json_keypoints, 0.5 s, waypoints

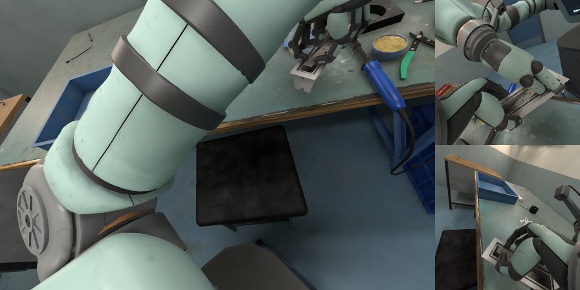R 532 206 97, -35 -4 -93, -5 100 -3, 5, tips 16 25 91, 17 48 92, 5 38 53. L 608 208 90, -24 -6 -97, -10 99 -4, 32, tips 12 -16 104, 18 -61 105, 4 -61 105. Camera 259 62 355, 16 54 -83, 67 -68 -31
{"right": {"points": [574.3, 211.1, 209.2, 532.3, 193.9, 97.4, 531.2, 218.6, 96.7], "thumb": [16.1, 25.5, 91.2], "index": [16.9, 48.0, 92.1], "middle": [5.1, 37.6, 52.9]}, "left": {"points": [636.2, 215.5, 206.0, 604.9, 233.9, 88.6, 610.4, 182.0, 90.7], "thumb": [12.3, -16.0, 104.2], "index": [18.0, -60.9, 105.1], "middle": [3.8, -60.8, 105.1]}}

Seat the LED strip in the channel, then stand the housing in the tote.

{"right": {"points": [575.4, 211.2, 208.1, 533.3, 196.2, 96.2, 532.3, 216.9, 95.7], "thumb": [16.6, 36.0, 85.7], "index": [17.3, 37.4, 85.7], "middle": [5.1, 37.6, 52.8]}, "left": {"points": [635.3, 215.8, 206.3, 604.9, 226.2, 89.1, 609.2, 189.3, 90.7], "thumb": [14.3, -35.0, 100.1], "index": [18.0, -49.0, 101.9], "middle": [3.8, -53.5, 103.3]}}
